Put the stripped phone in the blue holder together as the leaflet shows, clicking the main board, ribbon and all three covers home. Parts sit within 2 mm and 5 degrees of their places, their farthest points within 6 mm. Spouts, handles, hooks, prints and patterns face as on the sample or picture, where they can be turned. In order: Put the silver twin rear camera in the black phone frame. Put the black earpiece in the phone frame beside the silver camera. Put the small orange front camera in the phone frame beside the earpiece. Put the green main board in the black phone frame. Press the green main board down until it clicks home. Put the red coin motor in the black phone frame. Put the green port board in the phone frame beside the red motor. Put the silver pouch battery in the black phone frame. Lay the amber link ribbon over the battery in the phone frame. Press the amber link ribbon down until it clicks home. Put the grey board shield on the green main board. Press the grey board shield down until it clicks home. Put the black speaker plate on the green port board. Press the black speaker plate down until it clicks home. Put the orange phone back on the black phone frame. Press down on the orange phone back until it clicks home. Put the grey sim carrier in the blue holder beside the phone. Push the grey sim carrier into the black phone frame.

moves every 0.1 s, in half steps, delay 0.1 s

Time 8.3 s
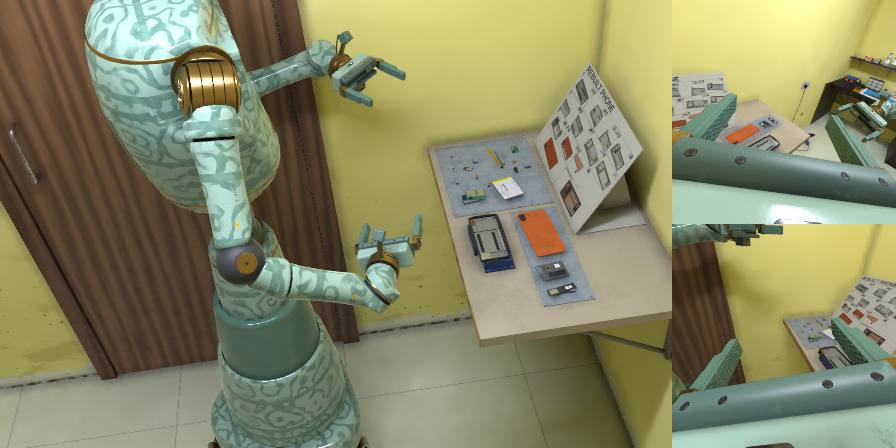C542 R490799574519507598595476483110e420756512 L495764651573506432431504427110e383769679

hold
B501499497
B505498489
R500500500 B511496478
B516494468
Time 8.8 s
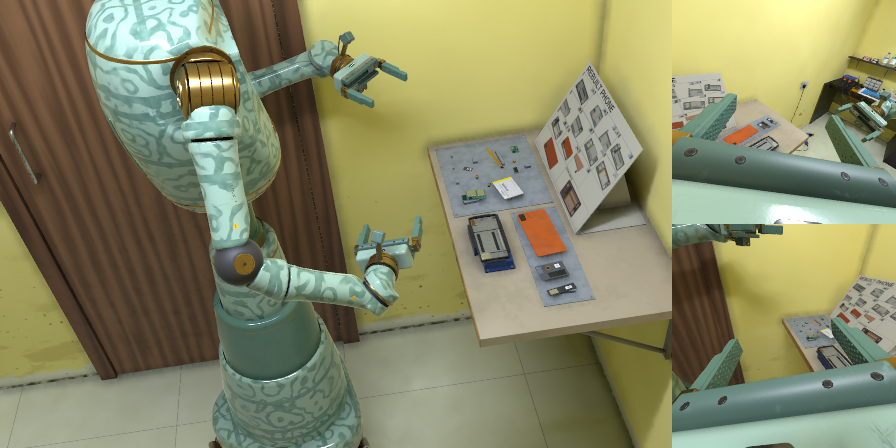C542 R490799572521507597595476481110e419756511 L497764649571506430430504429110e385769679

B520491458
B524489449
B528487441
B530486435
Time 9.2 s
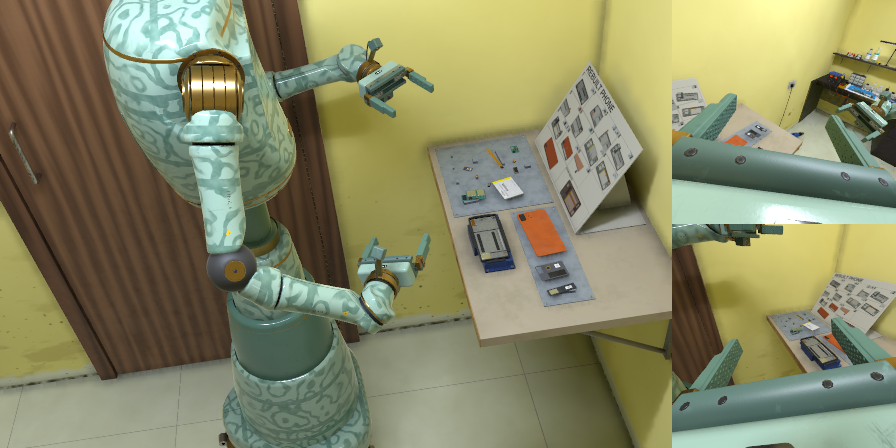C542 R495799558534507594592476468110e416756508 L511764634561506421421504439110e402769678

B532485431
B534485429
B534484428
B533484429
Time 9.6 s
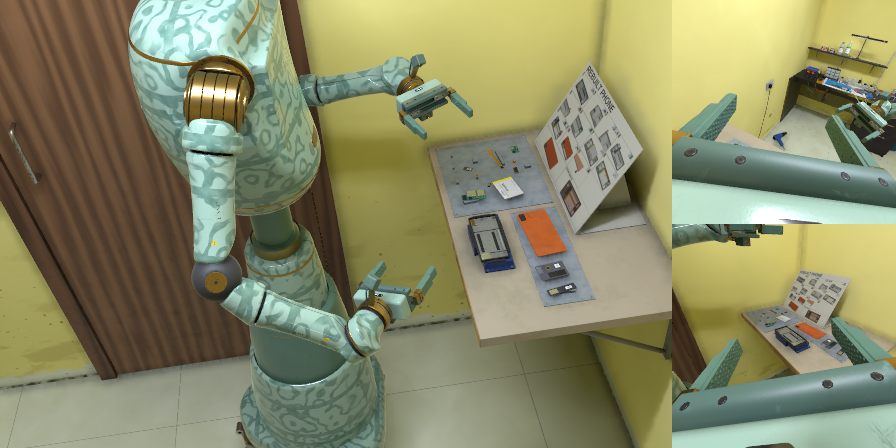C542 R497799539550507586585476453110e409756503 L526764610547506412411504454110e430769673

B532485432
B530487436
B527488442
B524489450
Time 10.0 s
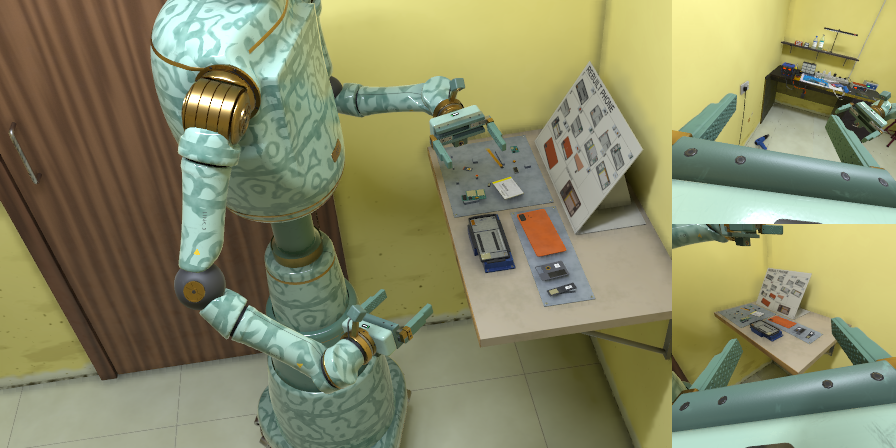C542 R495800517567507574573476436110e402756499 L538764580528506404404504473110e456769661

B520491459
B515494468
B509496479
B504498490
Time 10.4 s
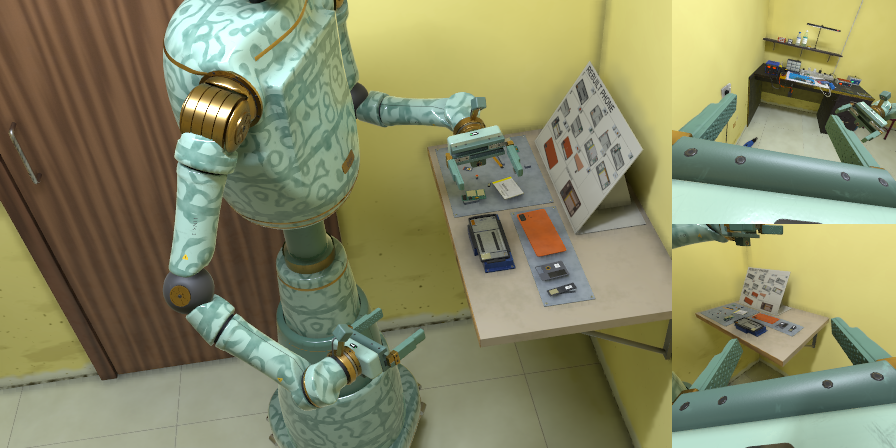C542 R491800503575507565565476428110e397756497 L542764560515507401401504485110e471769652

hold
hold
hold
hold
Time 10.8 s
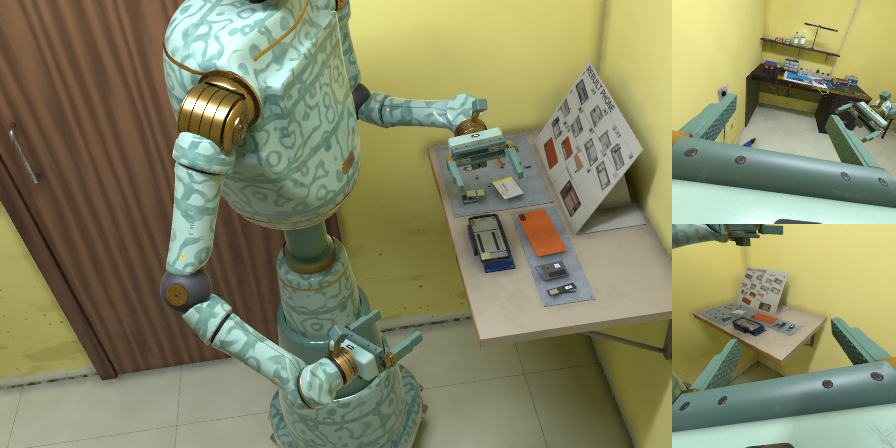C542 R490799502577507564563476427110e396756497 L542764558514506401401504487110e473769650

hold
hold
hold
L498498501
L496496500497502503500
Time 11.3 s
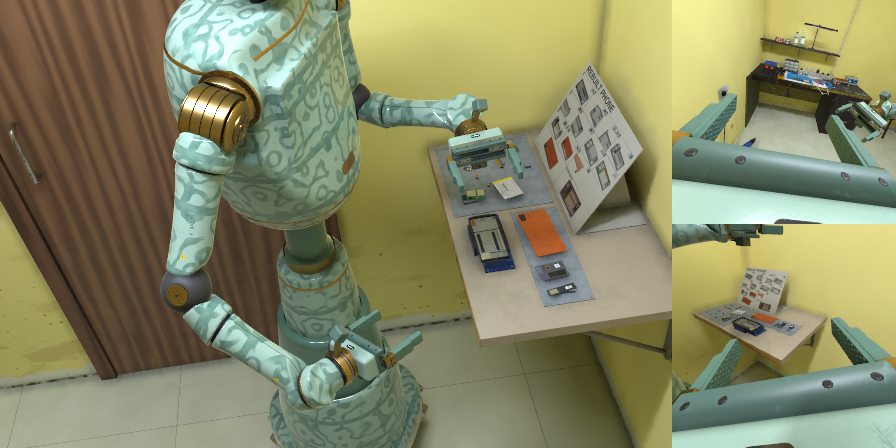C542 R490799502577507564563476427110e396756497 L542764558514506401401504487110e473769650

L489492500493504509500
L481486501489506515500
L475478502484510519500
L469472504479512523500
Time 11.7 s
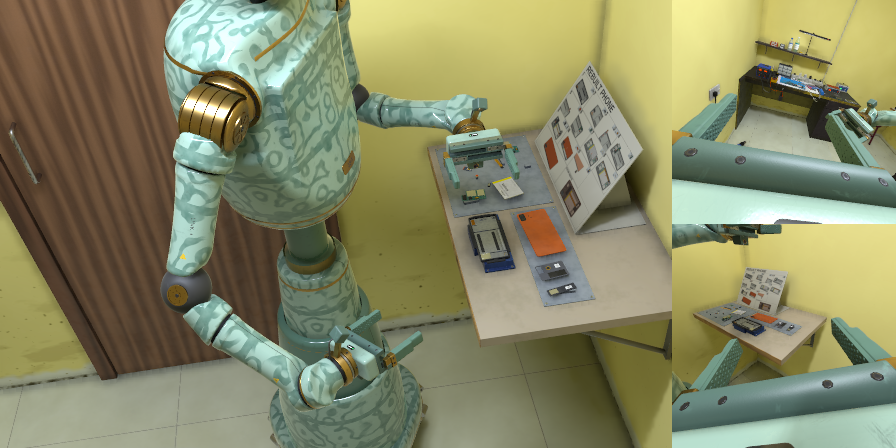C542 R490800501577507564563476427110e396756497 L539762558510501400401495490110e472769650

L466466507475514529500e490500506
L462456513471518535500e489500509
L461448520466520538500e488500507
L461440526461522542500e483500505
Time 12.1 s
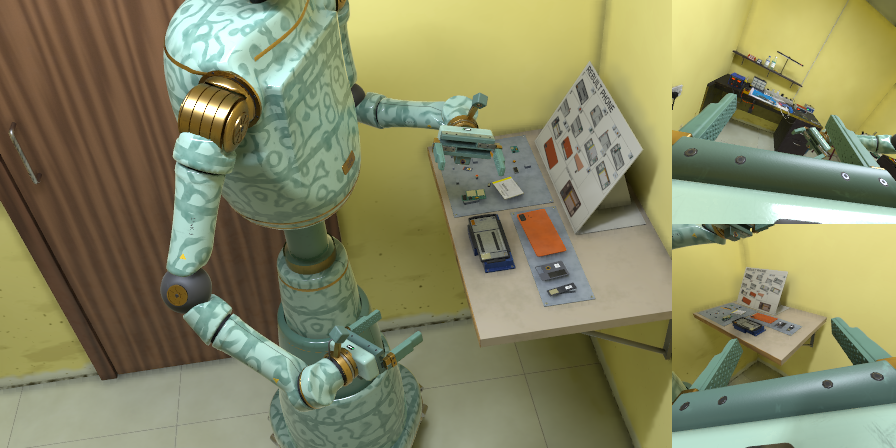C542 R490800501577507564563476427110e396756497 L532754560500483401404472505110e470769651

L463434536455526544500e483500505
L466428548451528545500e481500506
L474422564446530548500e478500505
L481420581441532547500e476500505
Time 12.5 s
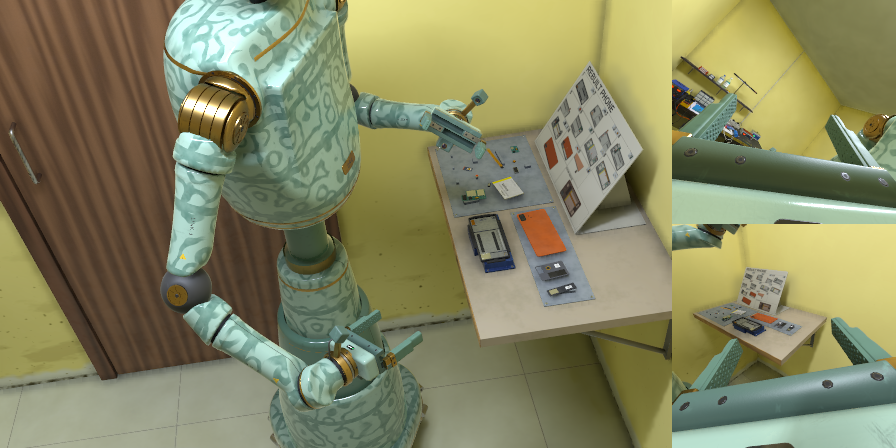C542 R490800501577507564563476427110e396756497 L524740569493451413421450535110e466769653

L489422597435534548500e476498505
L497428616430534546500e474498506
L507438635425534543500e472496505
L516454653420534541500e472496505
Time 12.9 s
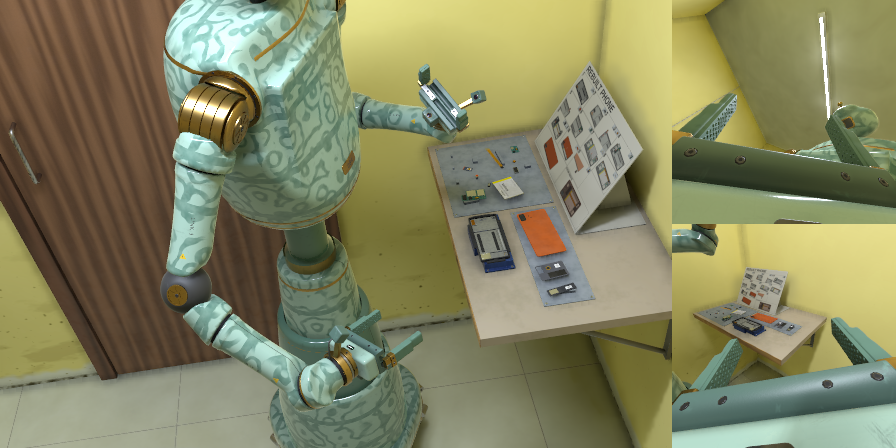C542 R490800501577507564563476427110e396756497 L522724591498415447452454575110e460769654

L523474665416532538500e472496505
L530496676412528533500e474496504
L533514679410528528500e477496503
L537530677409528521500e482496503
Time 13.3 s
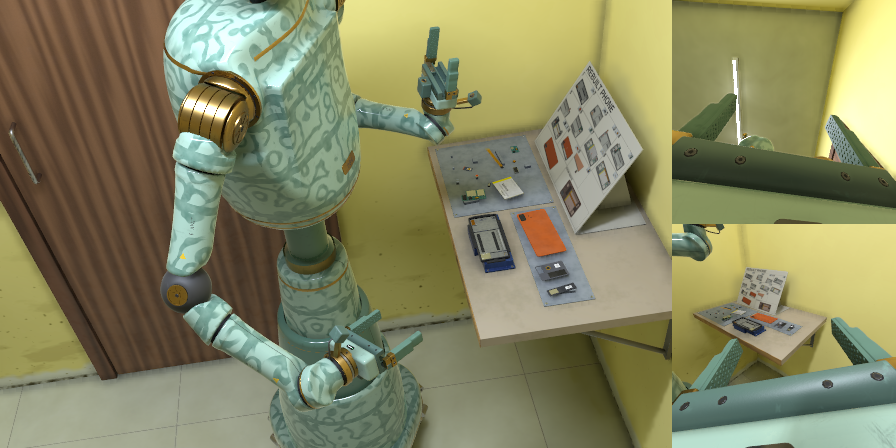C542 R490799501577507564563476427110e396756497 L528720626516401503480500598110e454768656

L536540671410530513500e487498501
L535550661409530504500e492498501
L529560648410530495500e494500502
L522572634410528487500e496500501
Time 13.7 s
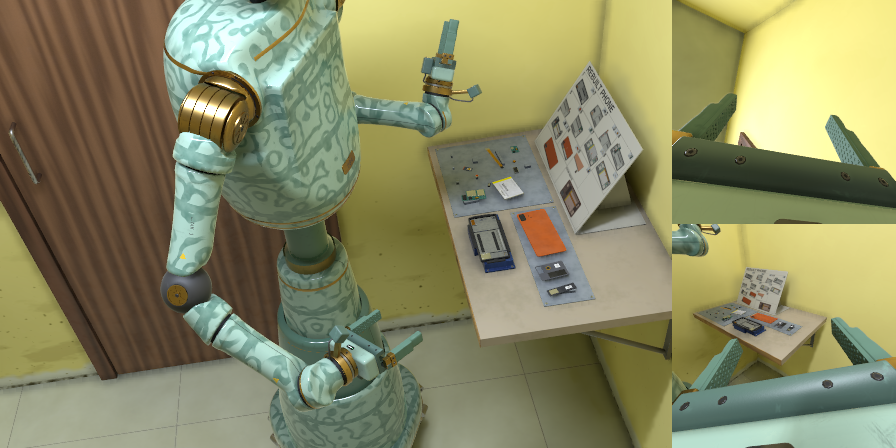C542 R490800501577507564563476427110e396756497 L534728657529419551497552585110e451767658

L516582619410524480500e496500501
L513590602410520476500e496498501
L510596584411516471500e497498503
L506598564412512469500e497498503
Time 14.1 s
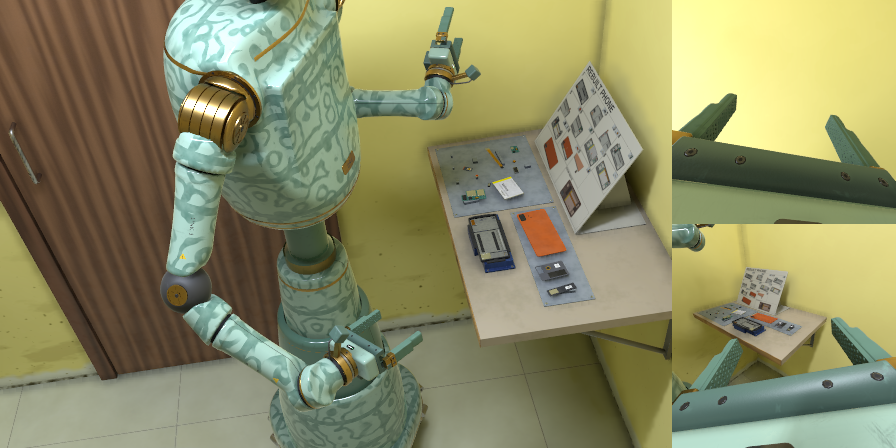C542 R490799501577507564563476427110e396756497 L538747685533465588523593528110e451767659

L505598545416506467500e497500503
L503594529419502466500e497500503
L503588514422498467500e497498503
L504580500427496469500e497498503
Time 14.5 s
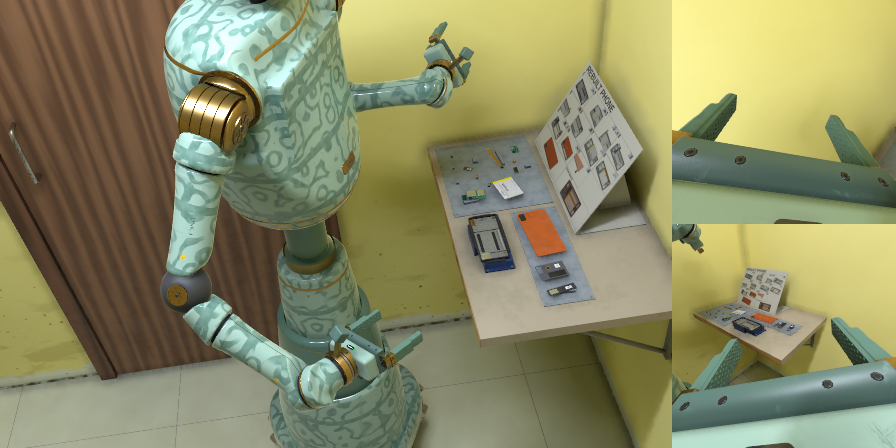C542 R490800502577507564563476427110e396756497 L539765693534507594544587477110e450766660

L504572490430494472500e497498503
L505564481435492472500e497500503
L504554473438490475500
L503546469444490479500
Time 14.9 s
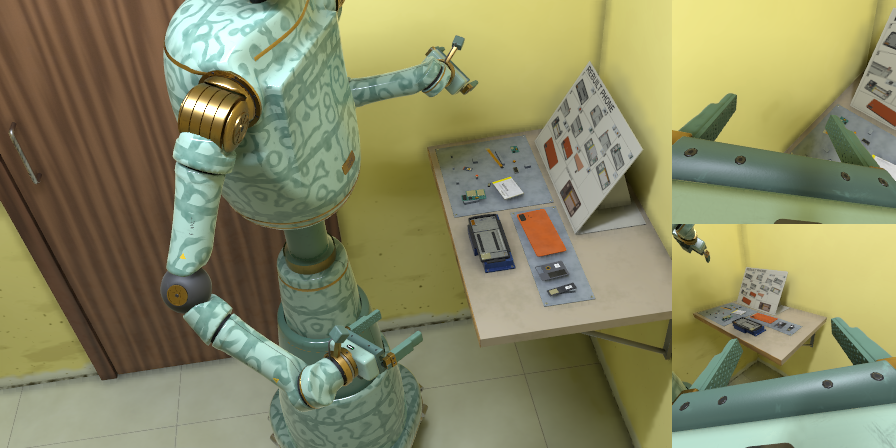C542 R490800502577507564563476427110e396756497 L540782691537548579564549441110e450766661

L504538466449490482500
L504532468455490484500e498498505
L503524469458490487500e499498509
L501518471464492491500e500498506
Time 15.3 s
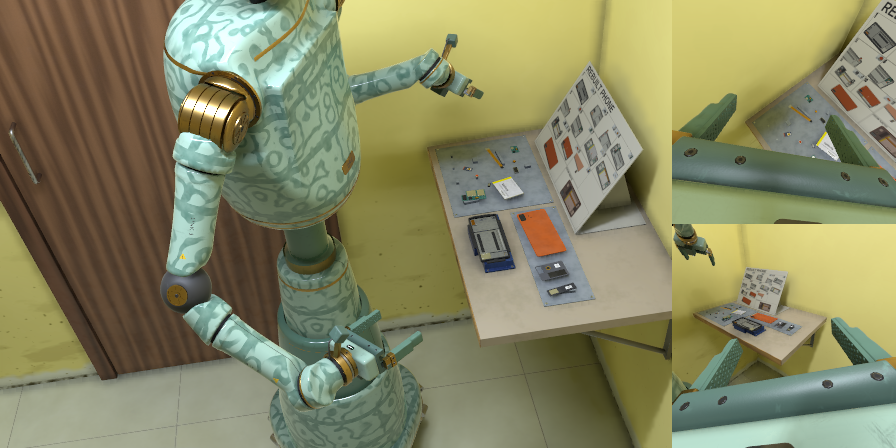C542 R490800501577507564563476427110e396756497 L541789685539567563572520434110e449766661

L503514475471494492500e499500503
L503510480478494494500e499500503
L500506483483496496500e499500503
L500502489488496496500e499498503
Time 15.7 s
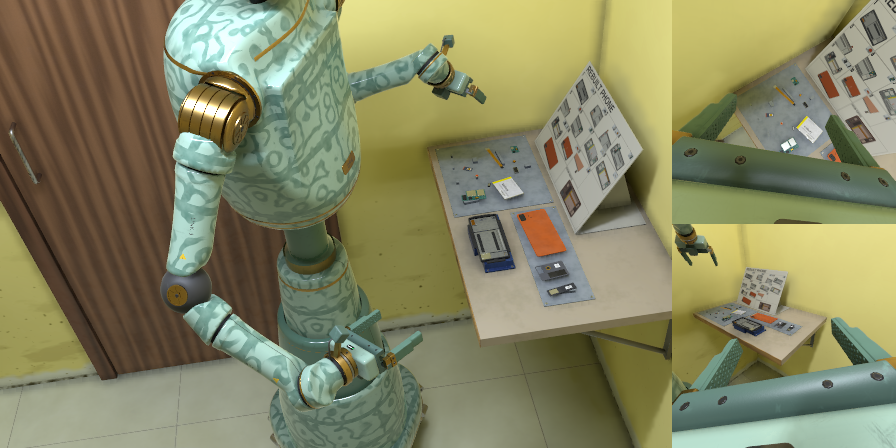C542 R490800501577507564563476427110e396756497 L542793679541578548577499436110e449766662

hold
L500500500
hold
L500500500
hold
R500502500 L500502500
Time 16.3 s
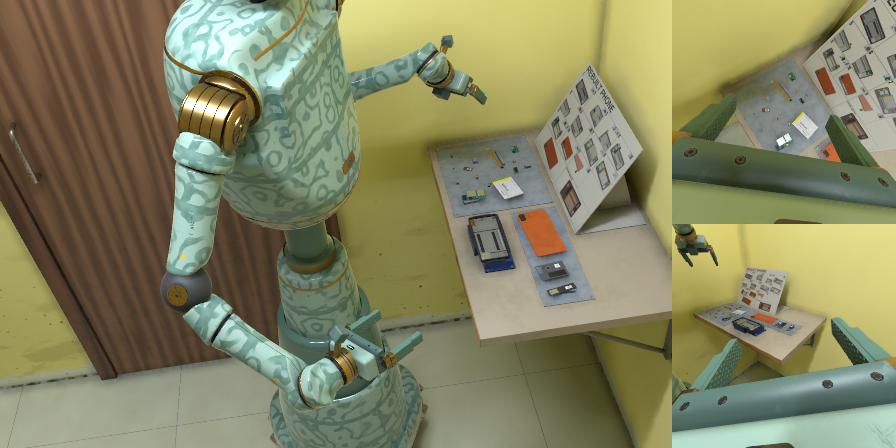C542 R490800501577507564563476427110e396756497 L542793678541579546578496437110e449766662

R500510500e499508496 L500510500e500510500
R500522500e497518493 L500522500e500524500
R500532500e496530491 L500534500e500536500
R500542500e500538494 L500542500e499540498
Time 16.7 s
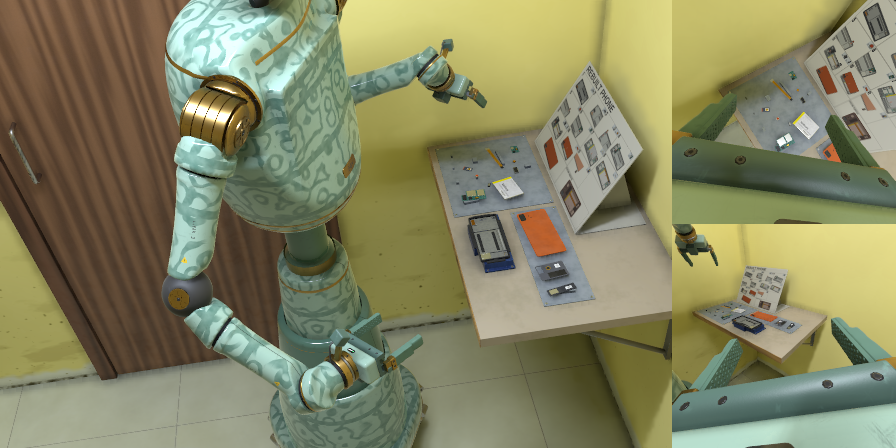C542 R490803502577507564563476427110e396757497 L542797678541579546578496437110e449768662

R500554500e507542495 L500552500e497542497
R500552500e507542495 L498552501e497542497
R500544500e500540496 L500546500e500542500
R500540500e499540496 L500540500e500542500
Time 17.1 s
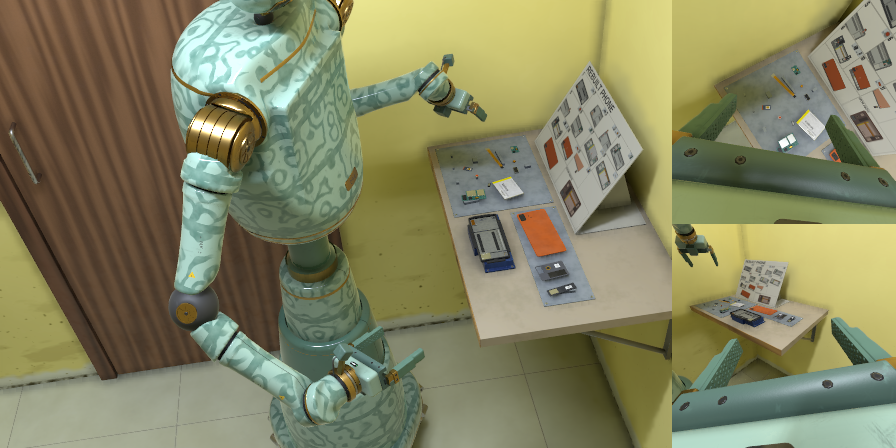C542 R490814502577507564563476427110e397766495 L542807678541579546578496437110e448777661

R500542500e499540498 L500540500e500542500
R500542500e501540497 L500542500e500542500
R500540500e499540496 L500540500e500542500
R500542500e499540498 L500542500e500542500
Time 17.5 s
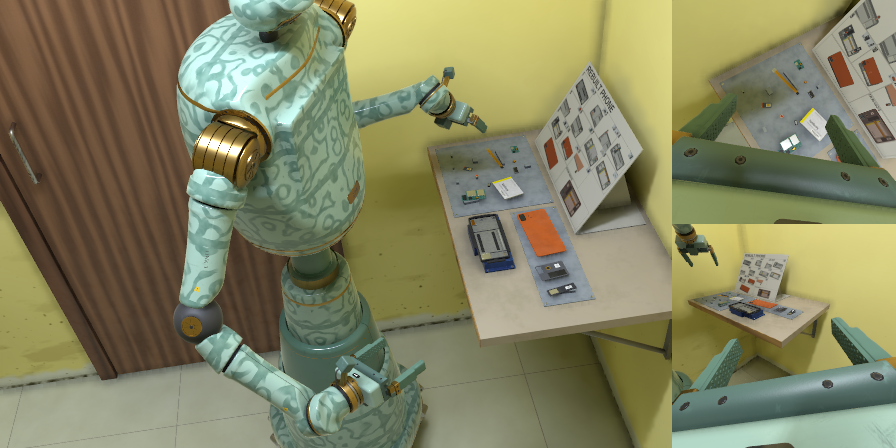C542 R490822502577507564563476427110e397775495 L542815678541579546578496437110e448786661

R498544501e499542498 L498542501e500542500
R500540500e499540496 L498542501e500542500
R500540500e499540496 L500540500e500542500
R500542500e501540497 L500542500e502542499
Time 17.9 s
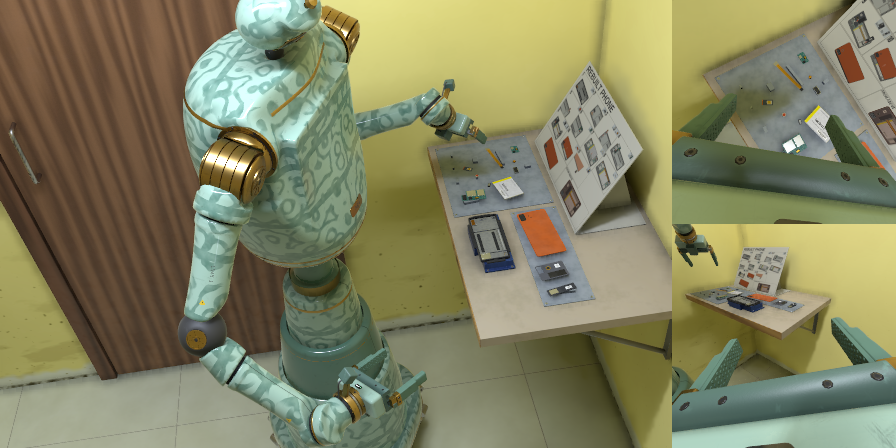C542 R490832502577507564563476427110e397783494 L542825678541579546578496437110e448795661

R500542500e499540498 L500542500e502542499
R500538500e499540496 L500540500e501542502
R500532500e494538496 L500534500e503542503
R500522500e493528494 L500522500e503534503
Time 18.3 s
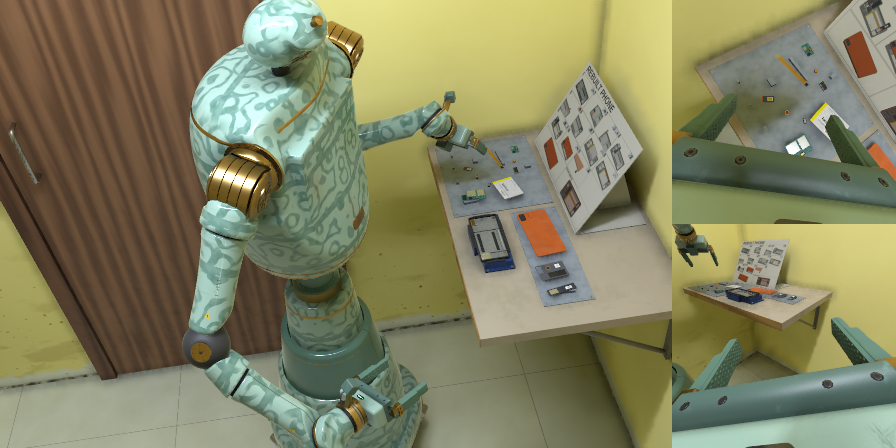C542 R490840502577507564563476427110e396792493 L542833678541579546578496437110e448803661

Le503516501
hold
hold
hold
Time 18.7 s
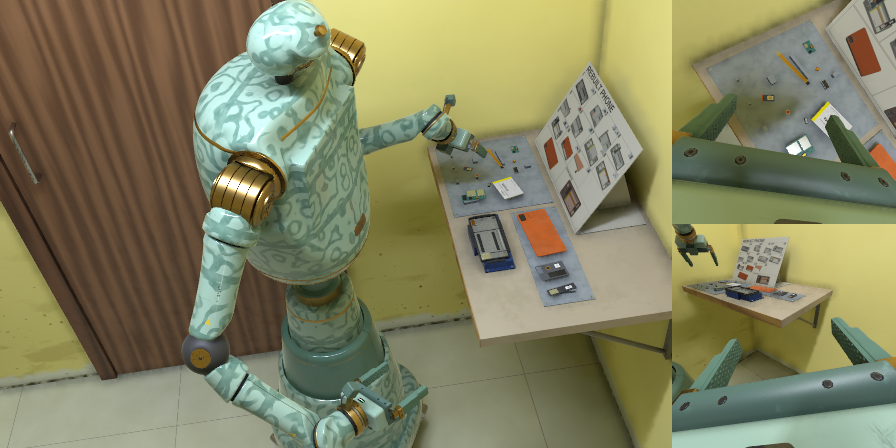C542 R490842501577507564563476427110e395795493 L542836678541579546578496437110e449808662

L500502500
L500502500498500501460
L512506502494502507460
L529512503488504513460
L556526505480510521460
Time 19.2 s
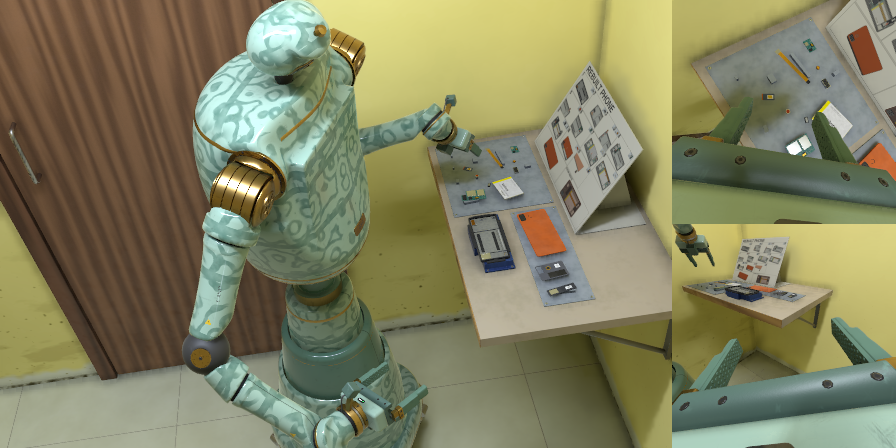C542 R490842501577507564563476427110e396795493 L542836678540580544577496437070e450808662

L581536508474522528500
L600546512476546531500e623494537
L608554512480568532500e626492507
L598556508487578522500e610494479
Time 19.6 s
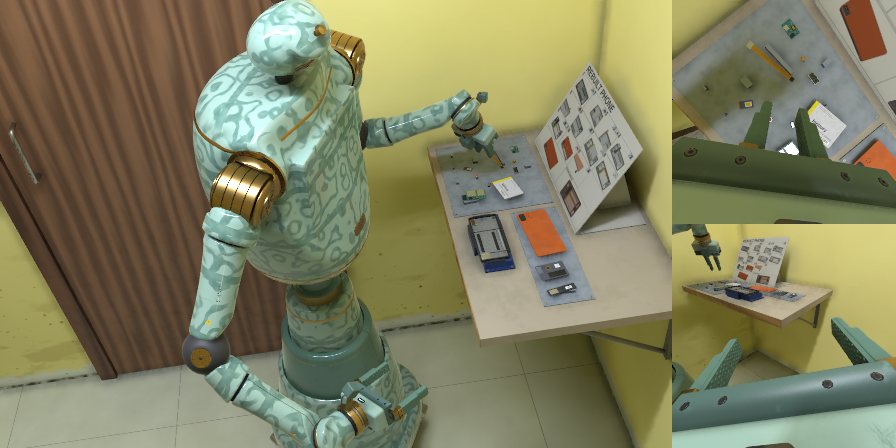C542 R490842501577507564563476427110e396795493 L556842679531591528569499428030e471808670

L579554505493576514500e588494467
L553548504498562505500e561494469
L533540502500544500500e538496472
L517530500499524498500e520500475
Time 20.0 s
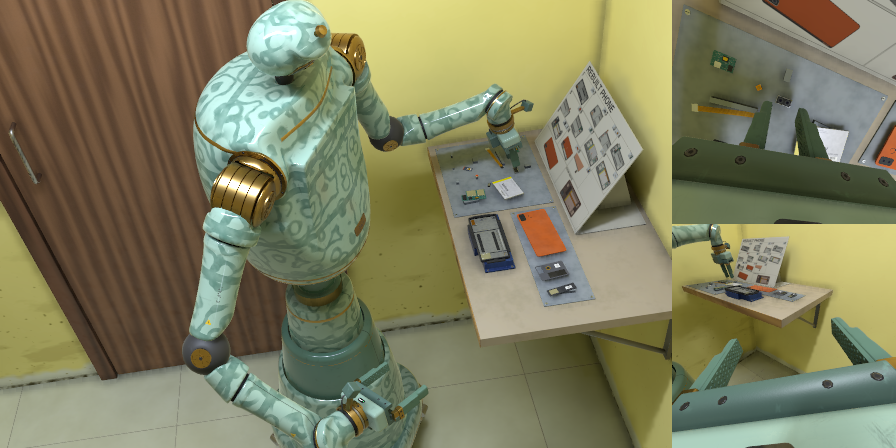C542 R490842501577507564563476427110e395796493 L575854681524597505524499403030e491807665

L506518500e509502479
R500500500 L502508499502502499500e504502488
L500502500
hold
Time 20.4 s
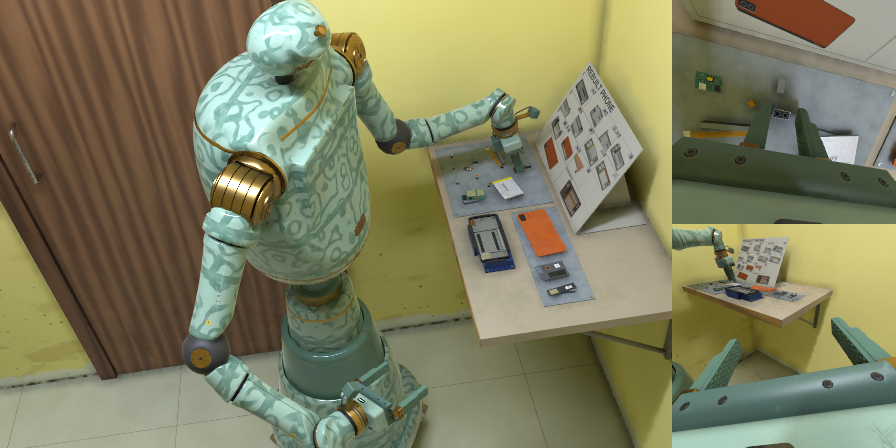C542 R490842501577507564563476427110e396796493 L578860681525597501508499400030e494807661

hold
L499508503
L499514503499500498497e502502484
L498512501e504502479
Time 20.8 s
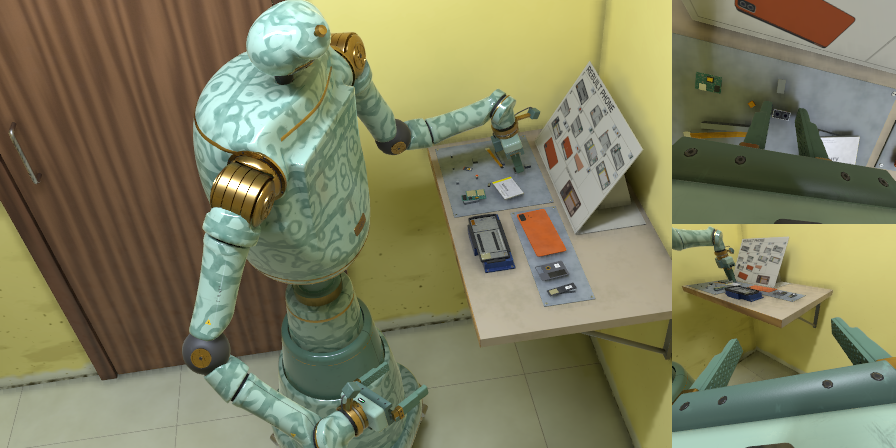C542 R490842501577507564563476427110e396796493 L578860681526597502508500400030e494807661

L498506501500500500497e506502483
Le507502486
L500502500500500500497
hold
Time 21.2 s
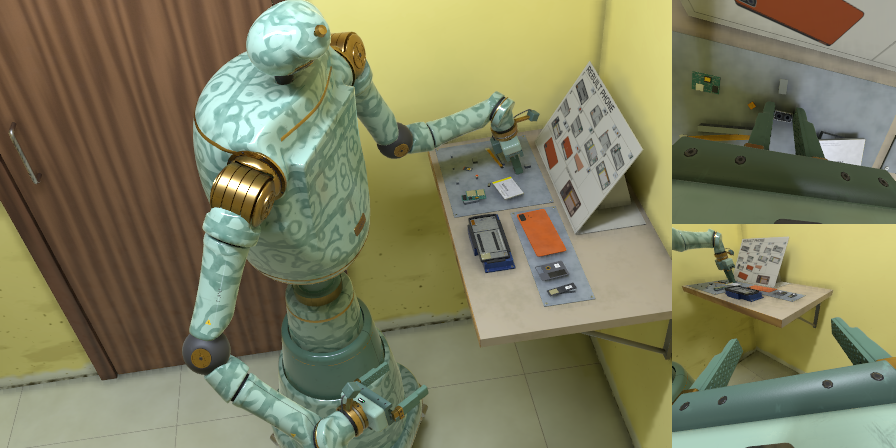C542 R490843501577507564563476427110e396796493 L578862682526597501508499400024e495807657

hold
L500492500e503500490
L497480497e502500484
L490462485e496504474
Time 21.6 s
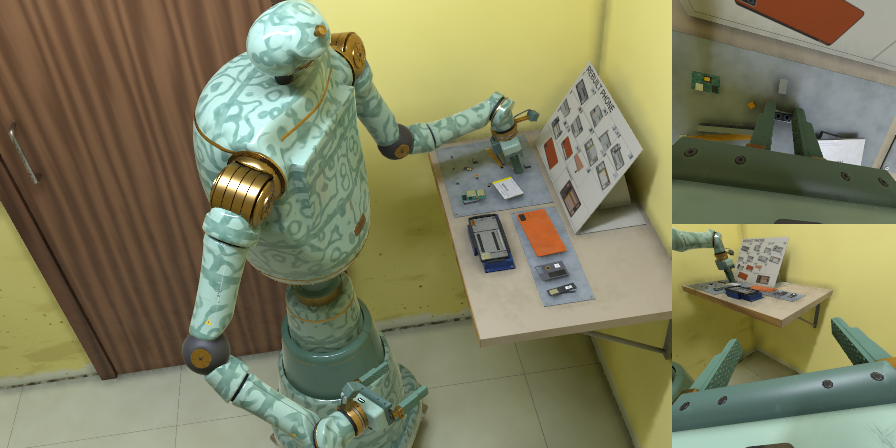C542 R490842501577507564563476427110e396796493 L578862682526597501508499400022e496807656

L478452466e484510459
L457454435500502500500e458518450
L437462407
L423472389
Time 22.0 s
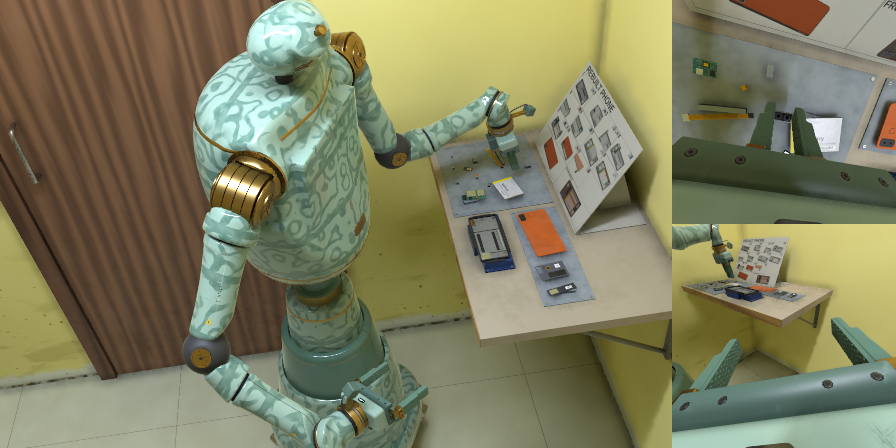C542 R490843502577507564563476427110e396796493 L573853674527596501508499400022e491809648

L419482384501500502500e410512454
L420492381e405508489
L421500383e409504520
L424506393498502501500e424500531
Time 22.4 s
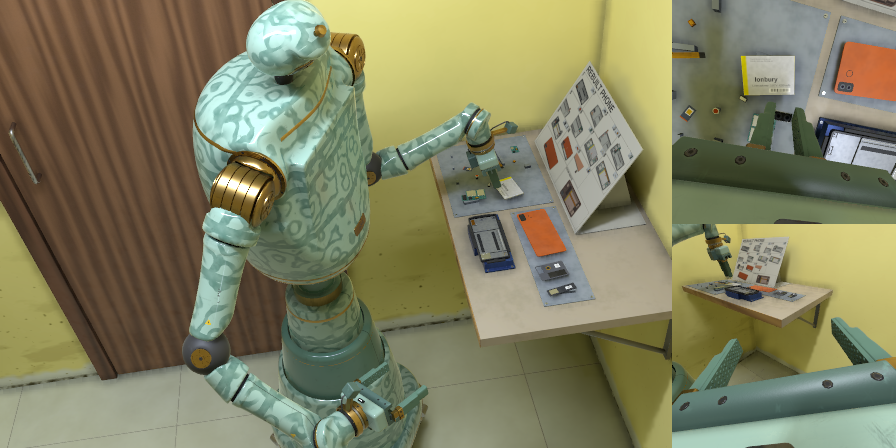C542 R490843501577507564563476427110e396796493 L557848651527596502508500400022e473812640

L434512406e441498530
L450516430e462496524
R500500500 L466518453e475496508
L481516475e486498503
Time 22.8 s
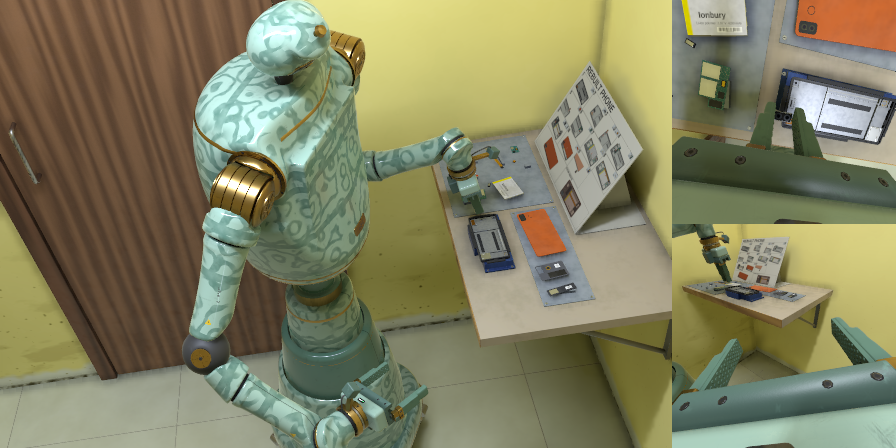C542 R490842501577507564563476427110e396796493 L544850631527596502507500400022e459812645

L491512489e497500508
hold
L499502498
hold
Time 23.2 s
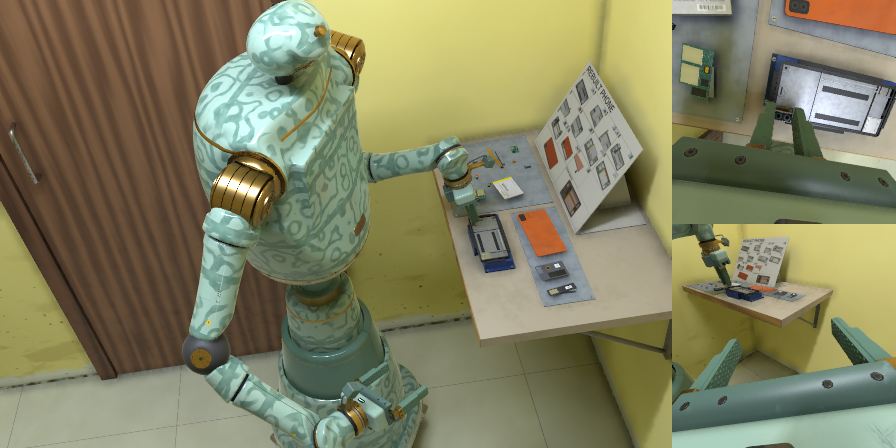C542 R490843502577507564563476427110e396796493 L541852628526596501507500400022e458812646

hold
L503506501
L503512501
L502512499
hold
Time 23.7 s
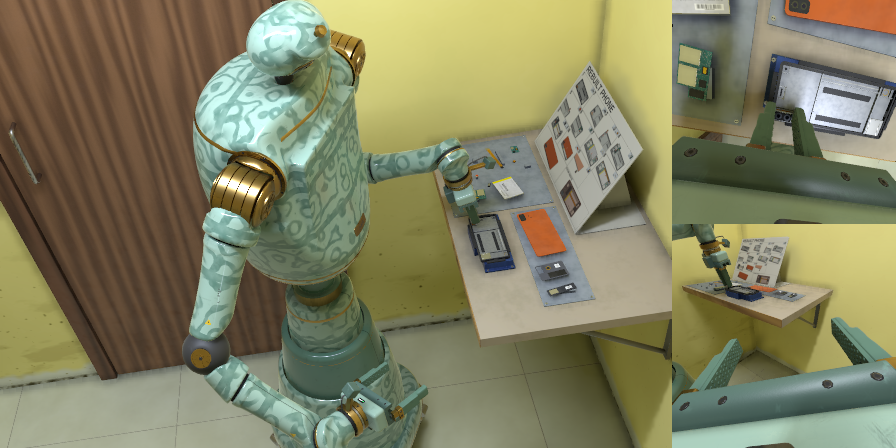C542 R490843502577507564563476427110e396796493 L542854628526596501507499400022e458812645

L500502500
hold
hold
hold
L500498500500500500504
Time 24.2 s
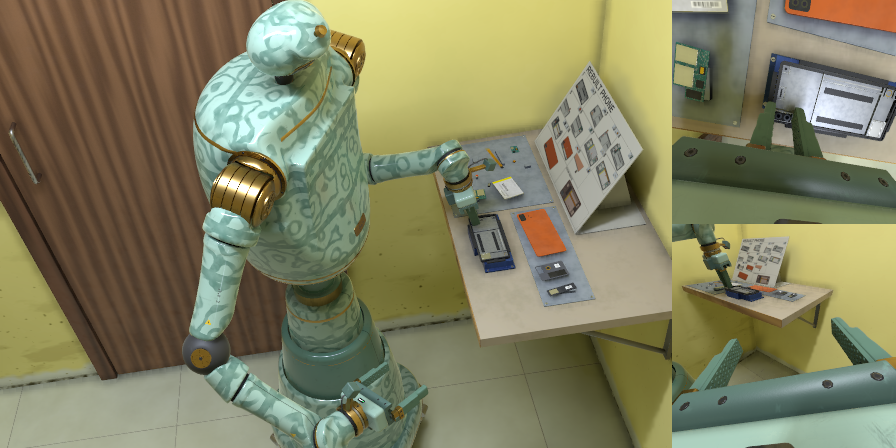C542 R490843501577507564563476427110e396796493 L542855628526596501507499400022e458812645

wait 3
L500500500
hold
hold
L500492500
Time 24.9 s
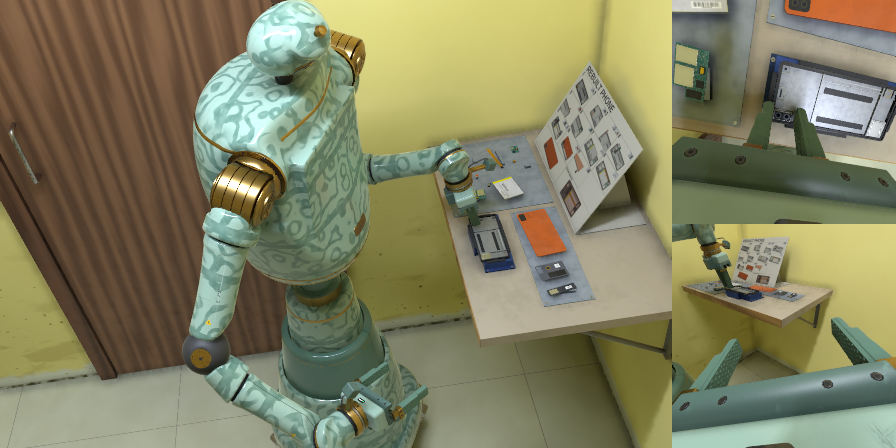C542 R490843501577507564563476427110e396796493 L542855628526596501507499400026e458812645

L501484504
L508474520500504504500
L516472545499510509494
L527478578500516515500
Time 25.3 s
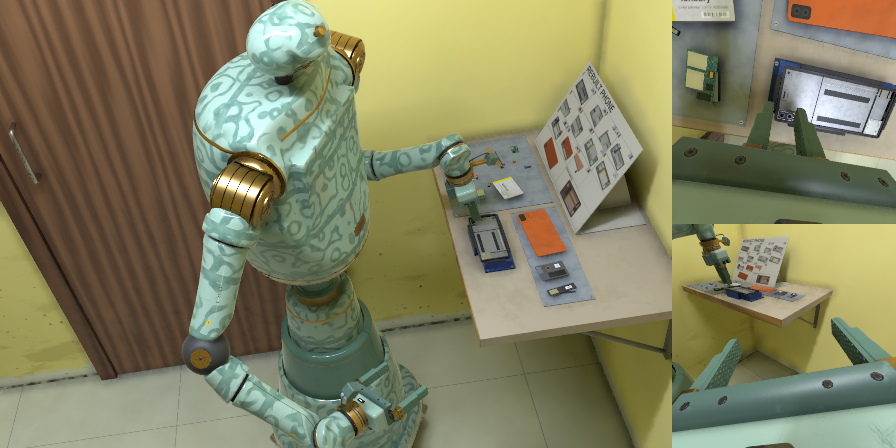C542 R490843501577507564563476427110e396796493 L543851630524597501505499400026e459812647

L537488604501522519500e567490581
L543500618502524521500e568490552
L543512618502524521500e567492521
L536526604501522519500e560496499
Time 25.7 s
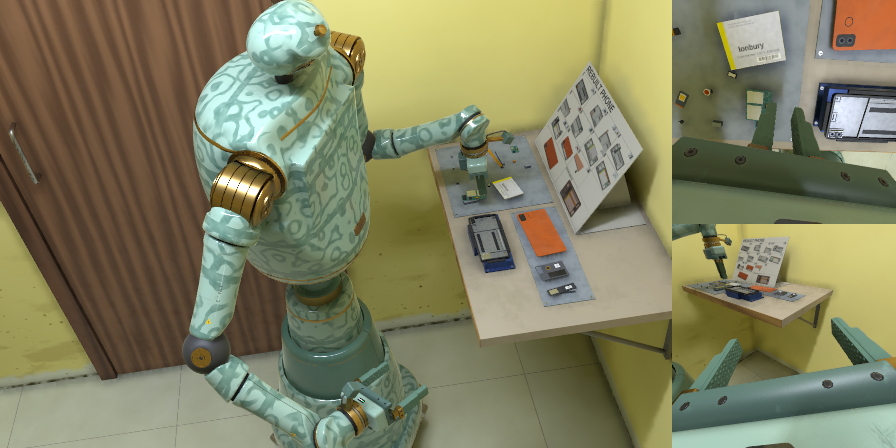C542 R490843502577507564563476427110e396796493 L551850653511599499489500401020e472811661

L528538586502518516500e553496487
L517542558504512509500e536498483
L510538530502508506500e520498485
L503526512e509502485
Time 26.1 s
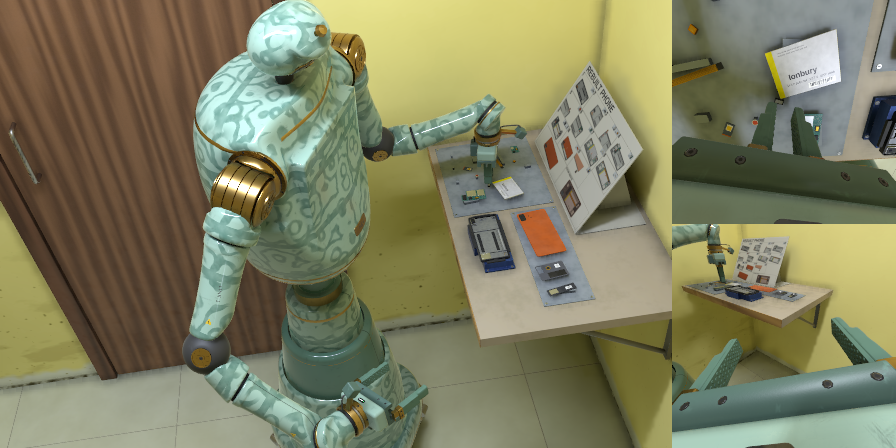C542 R490843502577507564563476427110e396796493 L556857668501600498477499403020e484810660

L500514504e502502484
L500506500
L500502500502500499500
hold
